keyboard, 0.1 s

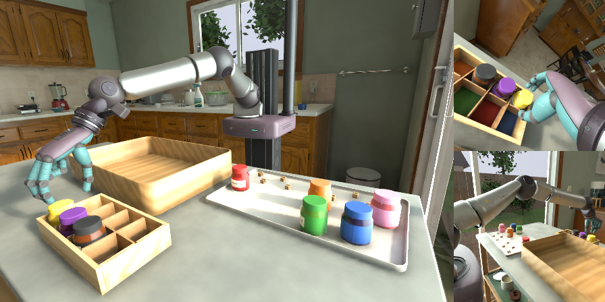R -347 200 445, -5 100 -6, -57 -8 -82, 55, tips 15 12 124, 24 82 126, 6 82 125, -10 40 61, -22 40 54. Base. Camera 298, -1 27 96, 100 5 0

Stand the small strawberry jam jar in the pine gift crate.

> d22 r3 w10 q1 x1
